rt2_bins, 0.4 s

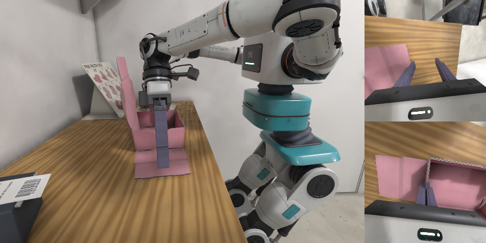R 515 -26 17, 0 -1 -100, -13 99 -1, 2. L 461 396 68, -5 37 -93, -11 92 38, 68. Base. Camera 422 813 290, -2 -95 -30, -100 2 -1

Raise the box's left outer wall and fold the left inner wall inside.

0 128 128 128 128 128 128 255 128 128 114 128 128 128 119 128 128 128
